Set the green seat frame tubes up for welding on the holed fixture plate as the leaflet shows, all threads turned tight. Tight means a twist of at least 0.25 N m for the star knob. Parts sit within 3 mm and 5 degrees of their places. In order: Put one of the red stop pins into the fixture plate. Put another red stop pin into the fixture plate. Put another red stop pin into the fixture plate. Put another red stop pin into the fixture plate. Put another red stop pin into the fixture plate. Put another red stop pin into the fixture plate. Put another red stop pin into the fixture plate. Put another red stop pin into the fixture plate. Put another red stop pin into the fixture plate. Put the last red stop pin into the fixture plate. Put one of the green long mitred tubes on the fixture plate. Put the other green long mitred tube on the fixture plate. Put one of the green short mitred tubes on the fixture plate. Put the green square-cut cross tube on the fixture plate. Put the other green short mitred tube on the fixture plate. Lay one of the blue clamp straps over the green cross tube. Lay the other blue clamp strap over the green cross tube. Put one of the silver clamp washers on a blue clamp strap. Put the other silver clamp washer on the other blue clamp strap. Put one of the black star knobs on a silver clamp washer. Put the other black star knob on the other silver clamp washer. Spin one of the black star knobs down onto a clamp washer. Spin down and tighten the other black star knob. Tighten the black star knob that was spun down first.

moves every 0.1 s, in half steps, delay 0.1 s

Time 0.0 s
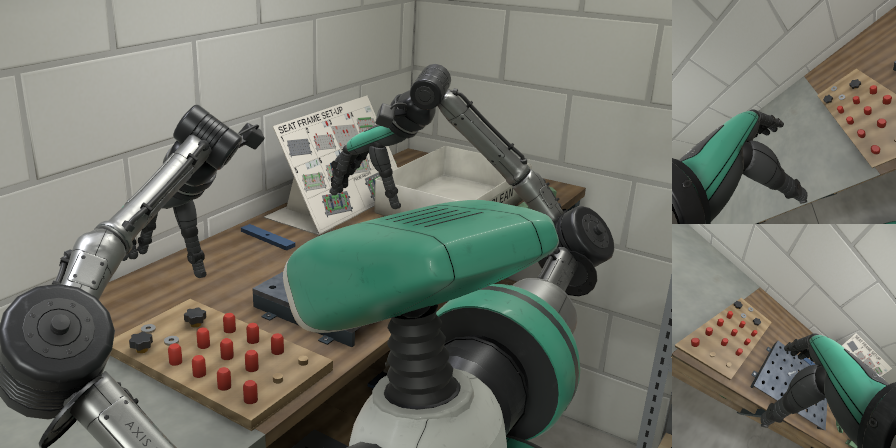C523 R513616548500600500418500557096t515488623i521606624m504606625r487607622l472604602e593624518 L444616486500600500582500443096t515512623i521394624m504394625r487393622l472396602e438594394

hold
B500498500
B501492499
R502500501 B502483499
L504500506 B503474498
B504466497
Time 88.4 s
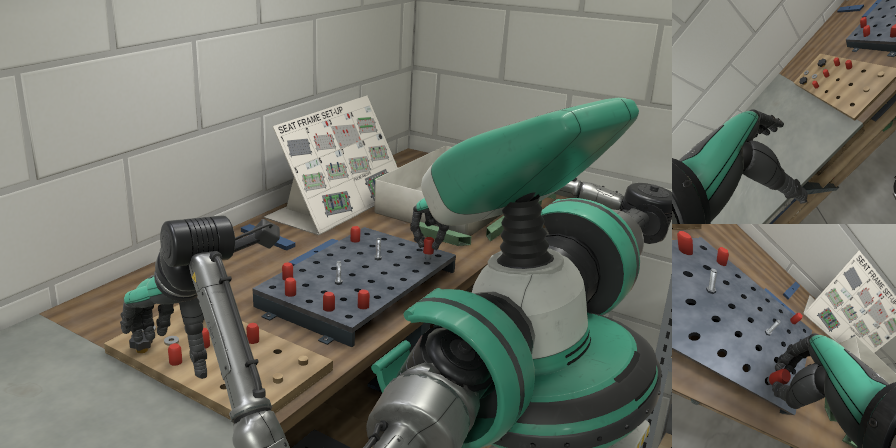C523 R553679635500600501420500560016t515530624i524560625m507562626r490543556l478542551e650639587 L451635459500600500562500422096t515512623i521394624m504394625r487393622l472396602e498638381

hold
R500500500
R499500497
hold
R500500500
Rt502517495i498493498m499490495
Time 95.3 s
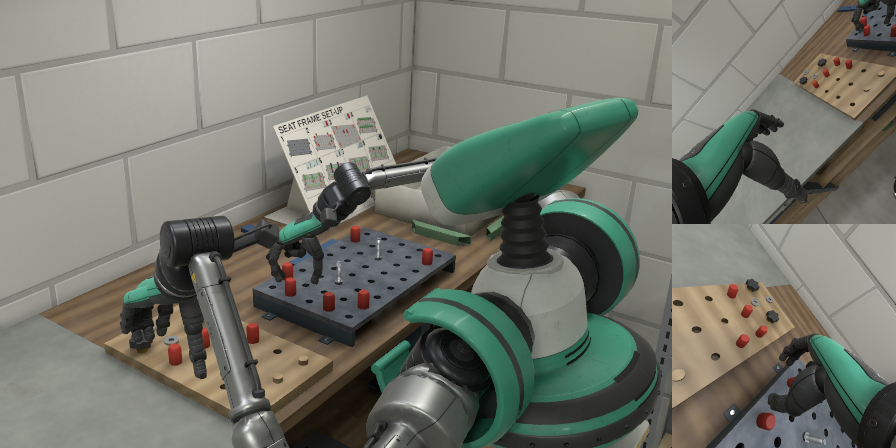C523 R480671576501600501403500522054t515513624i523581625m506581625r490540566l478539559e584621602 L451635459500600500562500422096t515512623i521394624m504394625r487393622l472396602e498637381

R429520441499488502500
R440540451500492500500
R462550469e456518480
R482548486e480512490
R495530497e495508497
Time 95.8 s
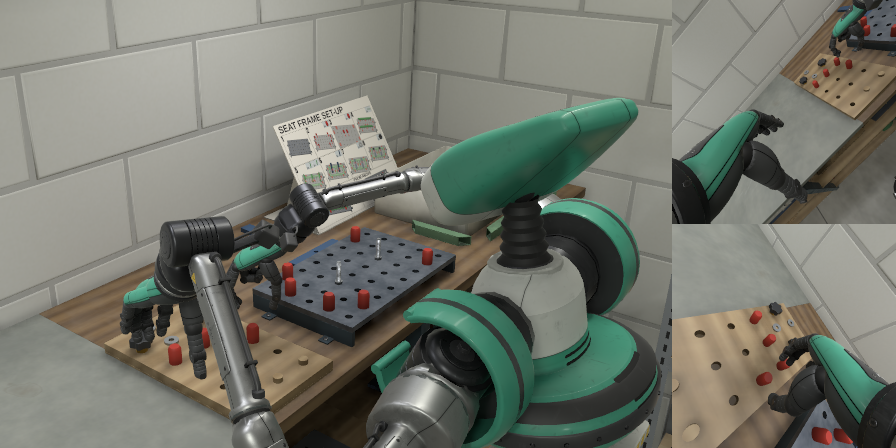C523 R463678561501600500401501512054t515513624i523581625m506581625r490540566l478539559e564624595 L451635459500600500562500422096t515512623i521394624m504394625r487393622l472396602e498638381

R500512500e500504500
Re503508504
R502502501
hold
R500500500
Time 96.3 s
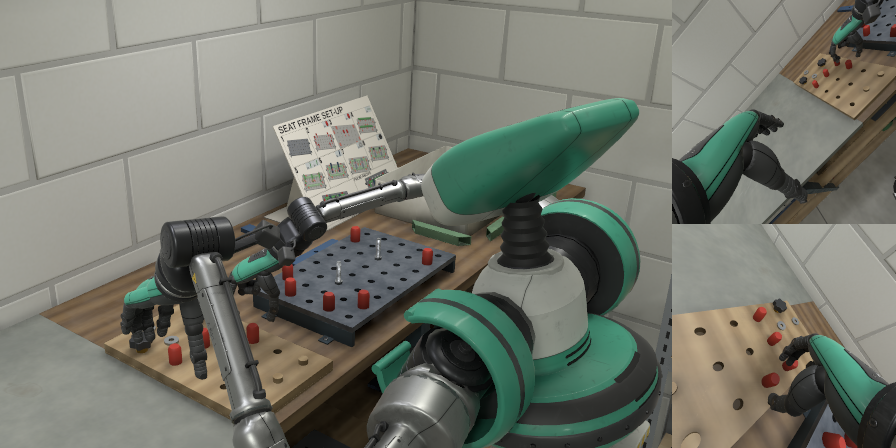C523 R462683561500600500401500513054t515513624i523581625m506581625r490540566l478539559e564626594 L451635459500600500562500422096t515512623i521394624m504394625r487393622l472396602e498638381

R500502500
hold
R500502500
hold
hold
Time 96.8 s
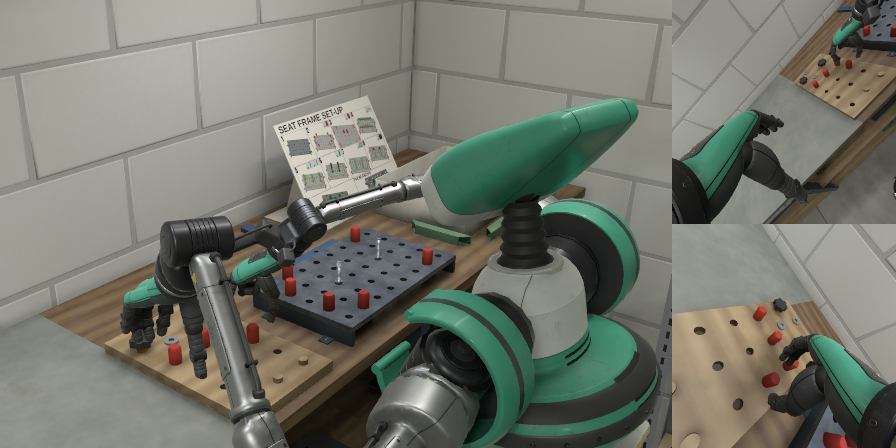C523 R462683561500600500401500513054t515513624i523581625m506581625r490540566l478539559e563626594 L451635459500600500562500422096t515512623i521394624m504394625r487393622l472396602e498638381

hold
R502508501t500506500i500494500m500494500
R502520501499498502500t500512500i500489500m500489500
R502530501t500512500i500488500m500488500
R502532501t500510500i500489500m500488500
R501528498t500509500i500489500m500489500
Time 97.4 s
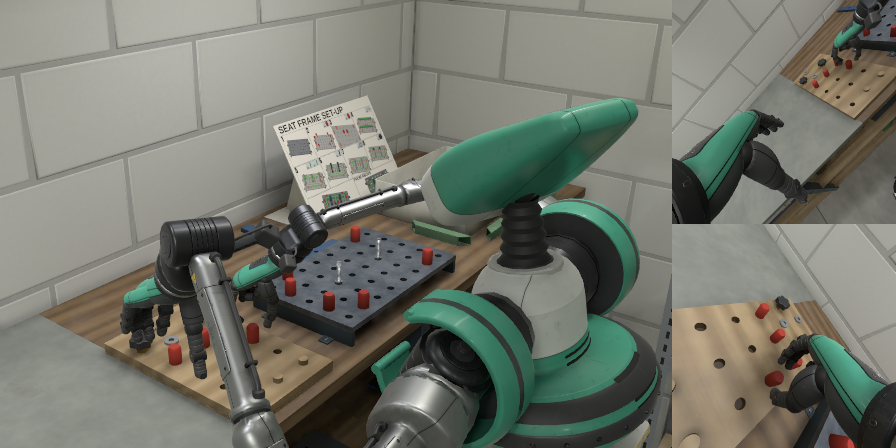C523 R462687561500600500401500512035t515522624i523572625m506572625r490540566l478539559e564628595 L451635459500600500562500422096t515512623i521394624m504394625r487393622l472396602e498638381

R498522499t500509500i500496500m500495500
R500512500t500502500i500496500m500499500
Rt500499500i501500500m500498499e499490497
R500486500t501509497i499494498m500493497r500500499l501500499
R501468498t502521493i498489497m499488495r500500497l501500497
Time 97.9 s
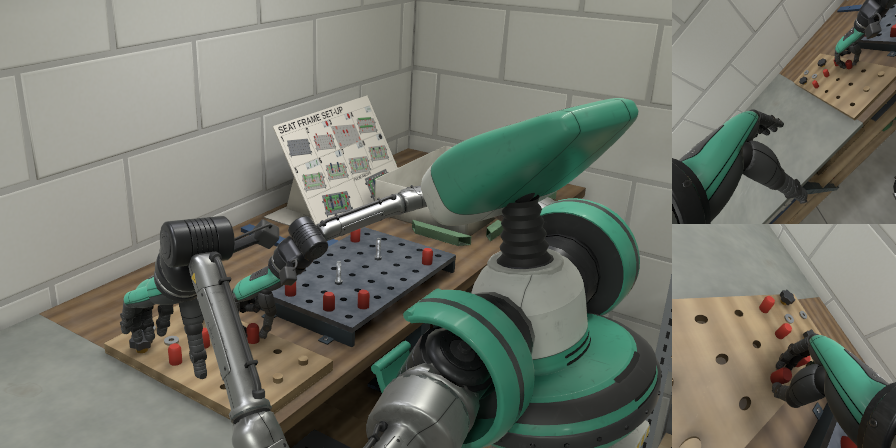C523 R462692561500600500401500512020t515529624i524564625m506564626r490540566l478539559e563629595 L451635459500600500562500422096t515512623i521394624m504394625r487393622l472396602e498637381

R503448499t503528489i498487495m499485494
R503426504r500500497
R511410514t502519494i499490497m500489496r500500497l500500498
R521404529l500500498
R537422555500506500500t501520493i498490497m500488495r500500497l500501498e546472519
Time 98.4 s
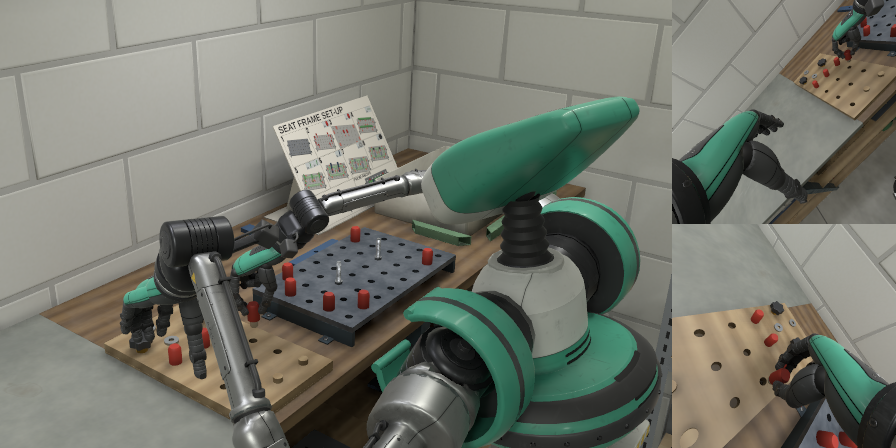C523 R463677562500600500401500512015t515531624i524561624m506562625r490540562l479539556e566623595 L451635459500600500562500422096t515512623i521394624m504394625r487393622l472396602e498637381

R550450578500512500500t501522492r500500497l501501498e561478525
R557478590500514500500t501521493l500501498
R560490594498516499500t501519493i498491497m500489495r500501498l500501498
R560498594499516497500
R560498594501514498500t500518494i498492497r500501498l500501498e568508517
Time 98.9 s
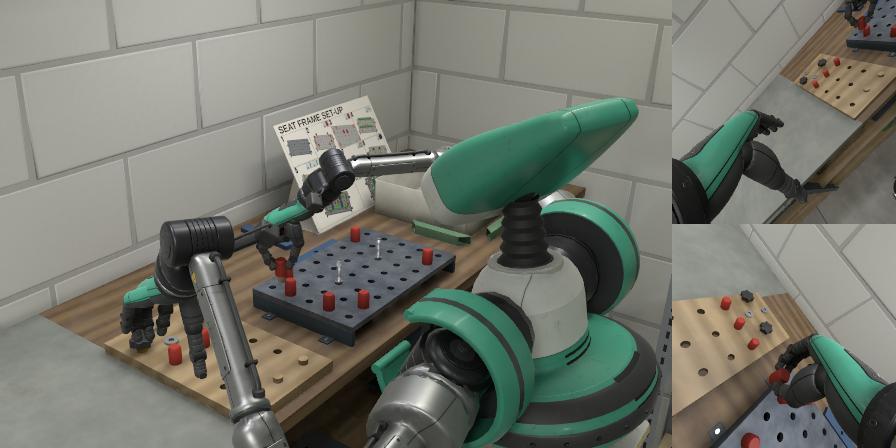C523 R476665583499600500402499522015t515531624i524561625m506562625r490540558l479541553e583620602 L451635459500600500562500422096t515512623i521394624m504394625r487393622l472396602e498637381

R560500594500512500500t500517494r499501499e570508513
R560500594500512500500e567512510
R560498594500514500500m500490496r499502499e560512506
R560496594500514500500e557510502
R560498594501512498500t501520493i498491497m499489495e549510501
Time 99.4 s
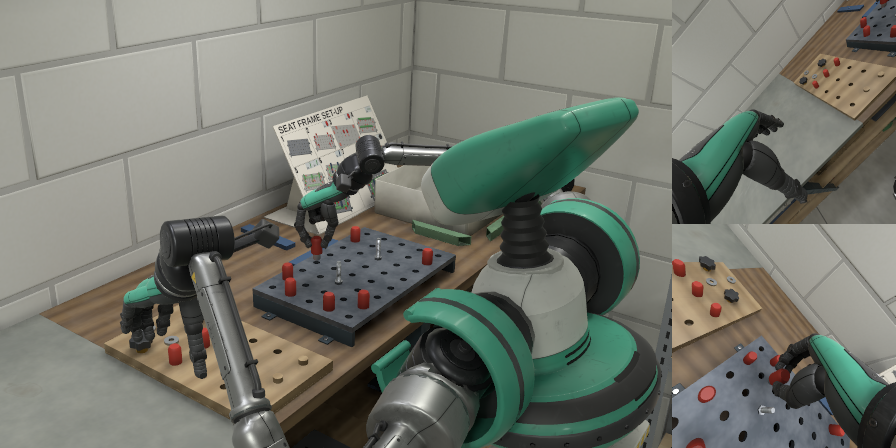C523 R493665608499600500406499534016t515531624i524561625m506562625r490542556l478542551e601623605 L451635459500600500562500422096t515512623i521394624m504394625r487393622l472396602e498637381

R559498595501512498500e546510499
R560500594500514500500e539512498
R560500594500514500500e538510497
R560498594500514500500e531506496
R560498594500514500500
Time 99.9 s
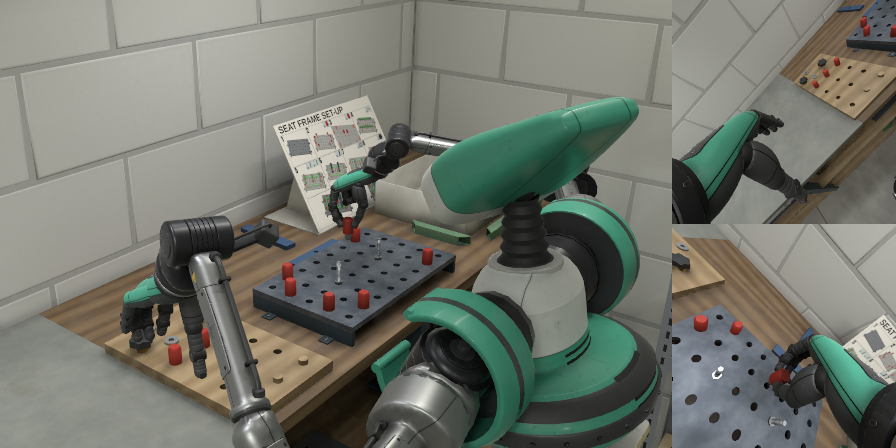C523 R509665634500600500411500546016t515531624i523561625m505562625r490543556l478542551e614626604 L451635459500600500562500422096t515512623i521394624m504394625r487393622l472396602e498637381

R558496593500514500500m500488495
R557502590500514500500t500520493
R554512587501514498500
R548526577503512499500
R534548556502508501500
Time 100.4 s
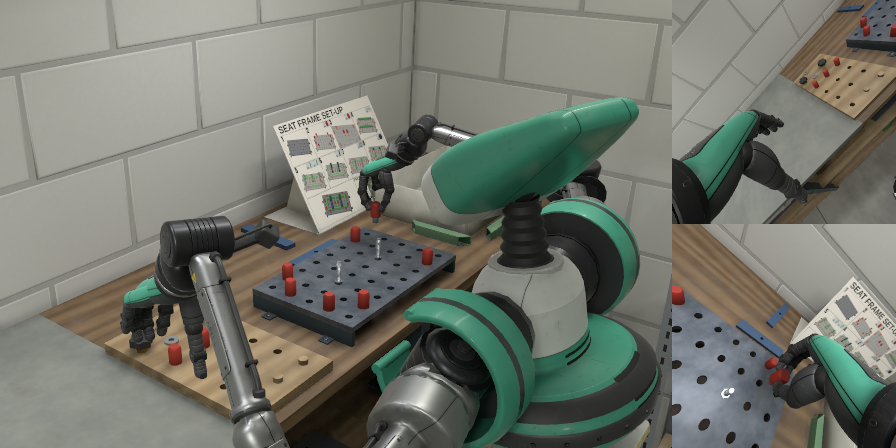C523 R525666659500600499418500557015t515531624i523561625m505562625r490543556l478542551e618629604 L451635459500600500562500422096t515512623i521394624m504394625r487393622l472396602e498637381

R521564533
R510556516e502508501
R503536504
R498516499
R501506498
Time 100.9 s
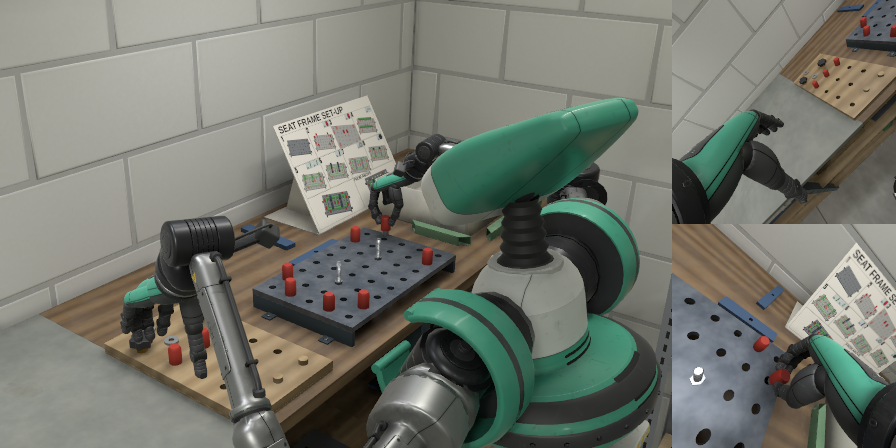C523 R531679668500600500420500560015t514531624i523561625m505562625r490543556l478542551e619631604 L451635459500600500562500422096t515512623i521394624m504394625r487393622l472396602e498638381

R501502498
hold
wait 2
R500498500
hold
R498498499501500503500
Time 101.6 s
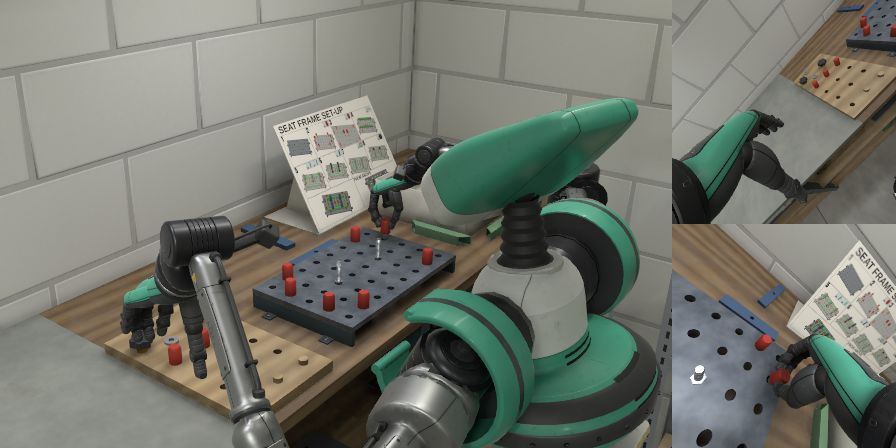C523 R531681668500600500420500560015t514531624i523561625m505562625r490543556l478542551e619632604 L451635459500600500562500422096t515512623i521394624m504394625r487393622l472396602e498638381

R496498500503500504500
R497500501
R500502500t500519494i499491497
R501506498
R500510500
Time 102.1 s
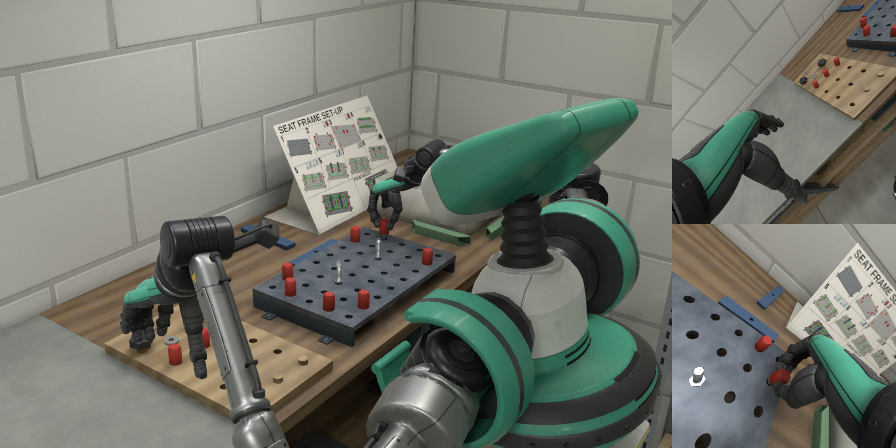C523 R530681668498600501420498560015t514531624i524561625m505562625r490543556l478542551e619632604 L451635459500600500562500422096t515512623i521394624m504394625r487393622l472396602e498638381

R500510500
R500510500
R500510500
R500508500t500518494i499493498m501489495
R500506500
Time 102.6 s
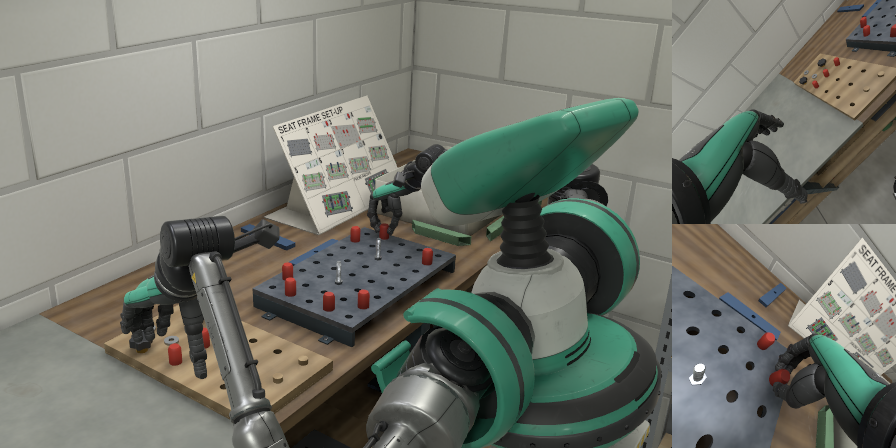C523 R530684668498600501420498560015t514531624i524560625m505562625r490543556l478542551e619633604 L451635459500600500562500422096t515512623i521394624m504394625r487393622l472396602e498638381

R500506500
R500504500t500517495m499490496
Ri498494498
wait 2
Rt500508498i499497499m500495498
Rt501500500i501500500m501500500
R500500500t500499500i501501500m500501500
R500496500t500499500i500502500m500502500
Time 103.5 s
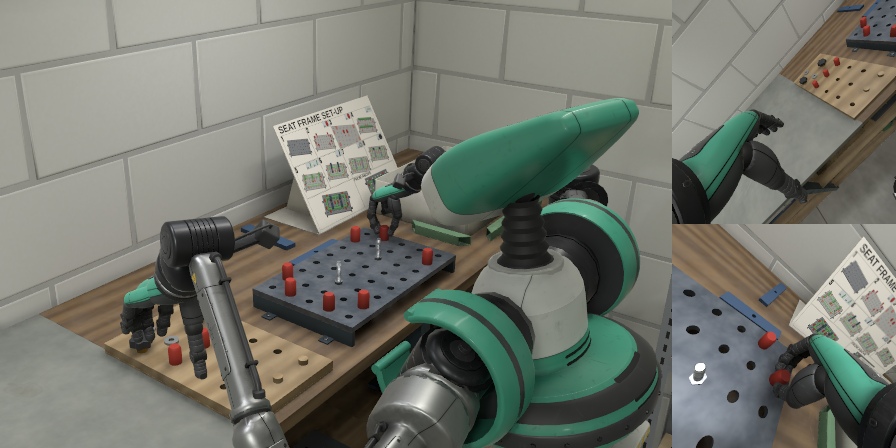C523 R530685668498600501420498560018t514529624i524561625m506563626r490543556l478542551e619633604 L451635459500600500562500422096t515512623i521394624m504394625r487393622l472396602e498638381

R500482500t500498500i500502500m500502500
R501462498t500498500i500503500m500503500
R494438490t501491500i500509500m500509500r500500503l500499503
R483428476500498500500t501487500i500515500m500513499r500499503
R460450450500494500500t501486500i499516500m500514499r500498507l501498506
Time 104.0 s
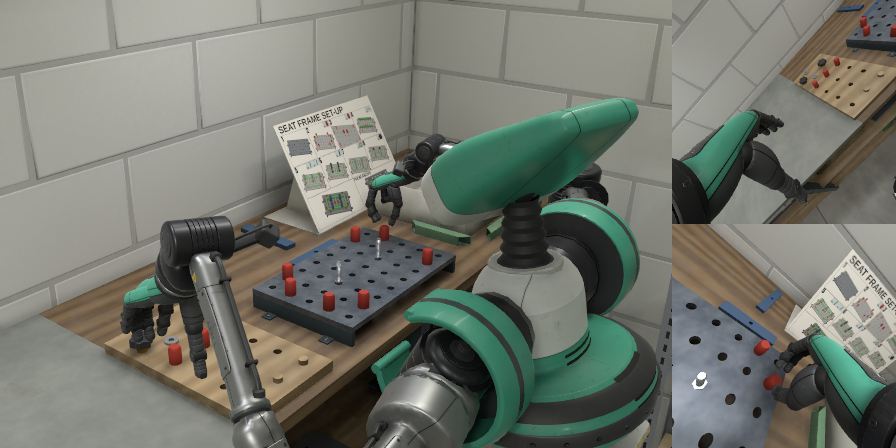C523 R529675666498600501420498560030t514523624i524568625m506569626r490543557l478541552e619632604 L451635459500600500562500422096t515512623i521394624m504394625r487393622l472396602e498638381

R441478427500492500500t501491500m500509500l500499504e485486503
R433496416501490498500r500500504l500500503e478486504
R432498413501490498500r500500502l500500502e476490503
R431500411500492500500r500500502e469490504
R432500413500492500500
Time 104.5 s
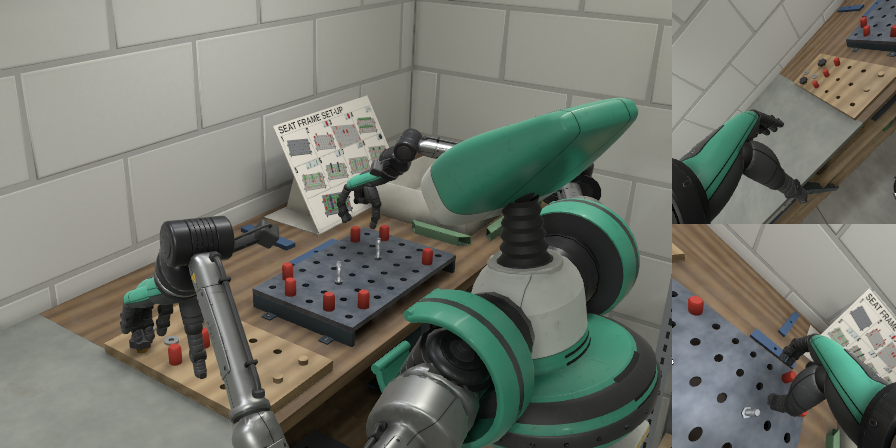C523 R512671646498600502415498553054t515512624i524581625m506581625r490541564l478540558e615628604 L451635459500600500562500422096t515512623i521394624m504394625r487393622l472396602e498638381

R432500413498490499500r500500502l501500501
R432500413498490499500r500499501
R429500414500492500500
R432500413500492500500l500499501e440486498
R432498413500490500500e442482495
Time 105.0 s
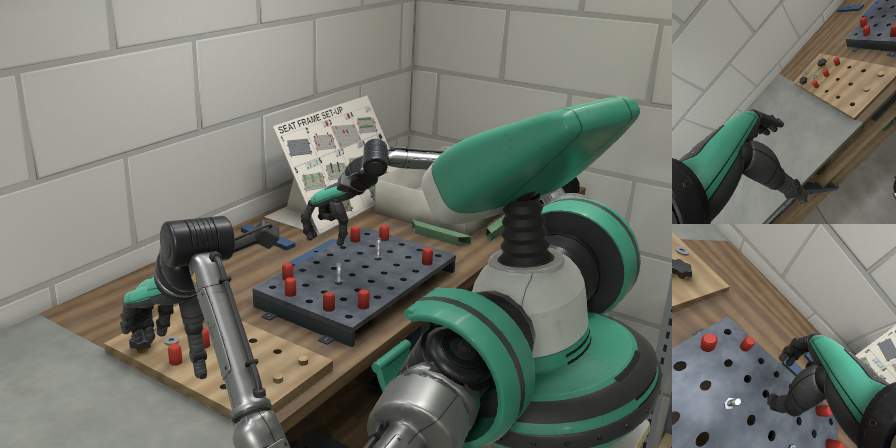C523 R493671622499600501411499546054t515512624i524581625m506581625r490540566l479540559e603626605 L451635459500600500562500422096t515512623i521394624m504394625r487393622l472396602e498637381

R432498413500490500500e437488492
R432498413500492500500e434490489
R432500413500492500500e430492484
R431498415500492500500e428490479
R432498413499490502500e428490474
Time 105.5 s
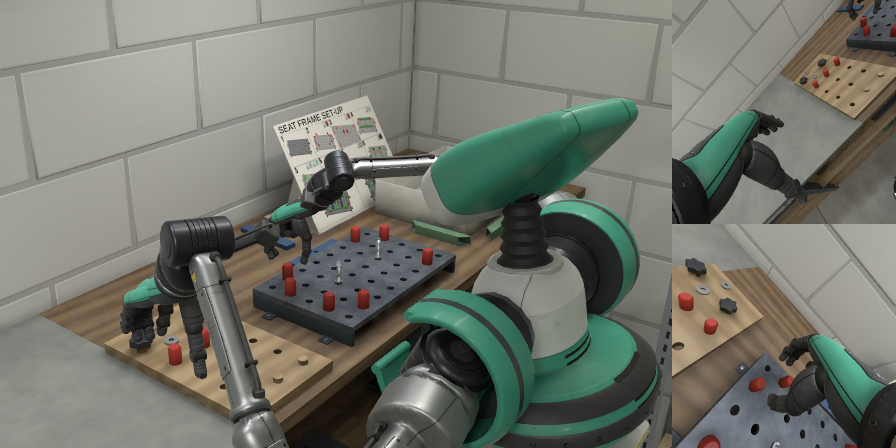C523 R474671599499600501408499538054t515512624i524581625m506581625r490540566l478539560e584623603 L451635459500600500562500422096t515512623i521394624m504394625r487393622l472396602e498638381

R432500413499490502500
R432500413500492500500
R432500413500492500500
R430500412500492500500e425496450
R430498412500490500500e424498443
